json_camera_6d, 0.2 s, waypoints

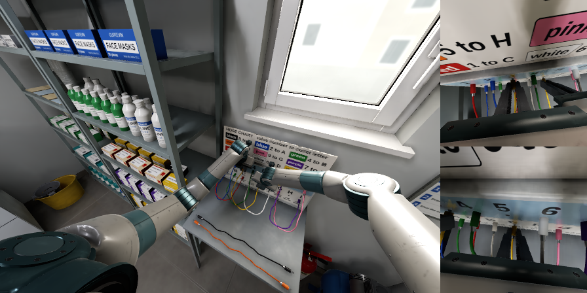R 246 247 915, 4 42 90, 85 46 -25, 12. L 143 140 906, 20 50 84, 87 30 -39, 12. Base. Camera 1672, 0 -79 -61
{"right": {"position": [0.246, 0.247, 0.915], "rotation": [0.521, -0.782, 0.343, 0.853, 0.458, -0.252], "gripper": 0.012}, "left": {"position": [0.143, 0.140, 0.906], "rotation": [0.446, -0.813, 0.374, 0.872, 0.301, -0.387], "gripper": 0.012}, "base": [0.000, 0.000, 0.000]}

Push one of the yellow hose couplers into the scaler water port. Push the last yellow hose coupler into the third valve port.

{"right": {"position": [0.251, 0.241, 0.922], "rotation": [0.520, -0.786, 0.335, 0.853, 0.458, -0.252], "gripper": 0.000}, "left": {"position": [0.148, 0.135, 0.913], "rotation": [0.444, -0.817, 0.367, 0.872, 0.300, -0.387], "gripper": 0.000}, "base": [0.000, 0.000, 0.000]}
